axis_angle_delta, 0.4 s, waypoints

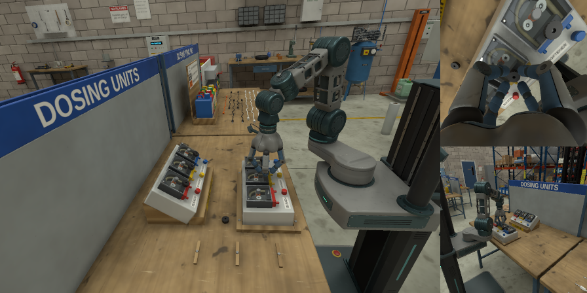R 378 7 136, 0 0 -100, -99 15 0, 29, tips 0 -24 158, 24 0 157, 0 24 157, -24 0 157. Base. Camera 473 723 612, 9 -88 -46, -100 -8 -5

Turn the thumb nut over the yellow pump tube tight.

position: 0.0 0.0 -0.2; rotation: -0.01 -0.02 1.00 27.4; gripper: 2.8; thumb: 0.0 0.0 0.0; index: -0.1 0.0 -0.1; middle: 0.0 -0.1 0.0; ring: 0.1 0.0 0.0
base: 0.0 0.0 0.0
